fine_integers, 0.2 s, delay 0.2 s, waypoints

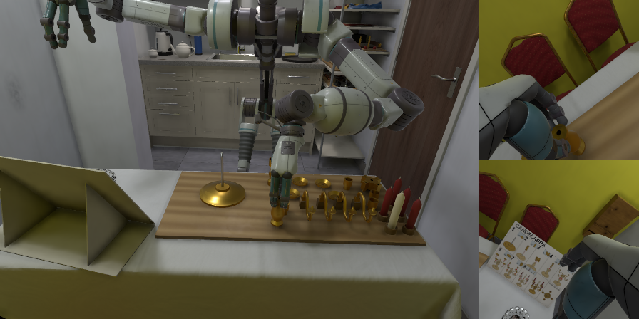R 605 -510 488, 0 0 -100, 100 0 0, 119, tips 21 -14 152, 30 130 154, 6 130 155. L 746 105 109, 0 0 -100, -100 -2 0, 22, tips 21 -36 153, 34 -79 155, 8 -78 154. Base. Camera 1419 96 565, -88 -14 -46, -16 99 1
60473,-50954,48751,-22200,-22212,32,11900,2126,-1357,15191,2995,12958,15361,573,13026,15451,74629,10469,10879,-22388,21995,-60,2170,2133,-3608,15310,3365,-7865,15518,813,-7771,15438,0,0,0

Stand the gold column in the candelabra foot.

60392,-50947,48841,-22217,-22211,-3,11900,2125,-1353,15192,2996,12954,15362,572,13023,15453,73036,7724,18957,-22440,22040,-18,703,2429,-6260,14458,3160,-6363,15017,816,-6564,14933,-14,-6,0
